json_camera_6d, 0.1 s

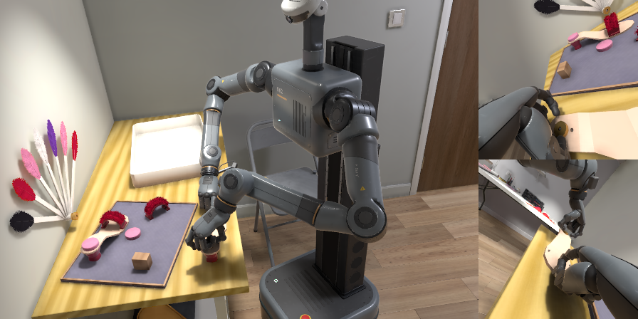R -92 192 1337, 5 99 15, -12 16 -98, 0, tips 35 77 94, 30 110 121, 6 40 65, -13 38 59. L -89 254 1106, 8 86 50, 87 -31 39, 21, tips 17 -20 108, 26 -72 109, 6 -44 75, -13 -40 67. Base. Camera 815, -8 -86 -50
{"right": {"position": [-0.092, 0.192, 1.337], "rotation": [0.992, -0.027, -0.121, -0.116, 0.155, -0.981], "gripper": 0.000, "thumb": [0.035, 0.077, 0.094], "index": [0.030, 0.110, 0.121], "middle": [0.006, 0.040, 0.065], "ring": [-0.013, 0.038, 0.059]}, "left": {"position": [-0.089, 0.254, 1.106], "rotation": [-0.494, -0.400, 0.772, 0.866, -0.312, 0.391], "gripper": 0.021, "thumb": [0.017, -0.020, 0.108], "index": [0.026, -0.072, 0.109], "middle": [0.006, -0.044, 0.075], "ring": [-0.013, -0.040, 0.067]}, "base": [0.000, 0.000, 0.000]}

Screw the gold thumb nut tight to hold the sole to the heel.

{"right": {"position": [-0.093, 0.196, 1.340], "rotation": [0.992, -0.026, -0.120, -0.114, 0.169, -0.979], "gripper": 0.000, "thumb": [0.036, 0.077, 0.094], "index": [0.030, 0.106, 0.122], "middle": [0.006, 0.040, 0.065], "ring": [-0.013, 0.037, 0.060]}, "left": {"position": [-0.087, 0.255, 1.106], "rotation": [-0.818, -0.223, 0.531, 0.570, -0.447, 0.689], "gripper": 0.022, "thumb": [0.017, -0.020, 0.108], "index": [0.026, -0.072, 0.109], "middle": [0.006, -0.044, 0.075], "ring": [-0.013, -0.040, 0.067]}, "base": [0.000, 0.000, 0.000]}
